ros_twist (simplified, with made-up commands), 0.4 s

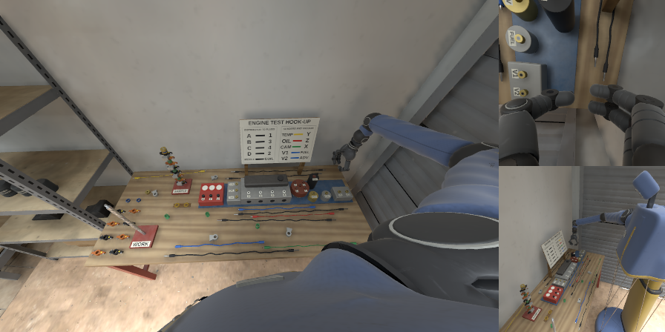R 632 -837 141, 7 6 -100, 96 -26 5, 22, tips 0 -23 158, 15 21 161, -15 21 161. Base. Camera 129 -38 987, 62 -21 -75, -33 -94 -1

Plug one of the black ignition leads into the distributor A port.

twist: {linear: {x: 0.065, y: 0.059, z: -0.087}, angular: {x: -0.07, y: 0.09, z: 0.01}}
gripper: {position: 0.022}
thumb: {thumb_x: 0.000, thumb_y: 0.000, thumb_z: 0.000}
index: {index_x: 0.000, index_y: 0.000, index_z: 0.000}
middle: {middle_x: 0.000, middle_y: 0.000, middle_z: 0.000}
cmd_vel: {linear: {x: 0.000, y: 0.000}, angular: {z: 0.000}}
